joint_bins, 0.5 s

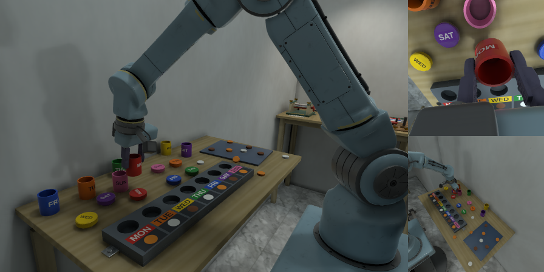R joints -36 32 -16 101 -4 46 5, 557 209 97, 18 0 -98, 0 -100 0, 39. Torso joints 481. Base. Camera 73 586 343, 54 -79 -28, -82 -57 3

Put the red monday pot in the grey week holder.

75 118 121 151 122 117 183 116 128 128 128 128
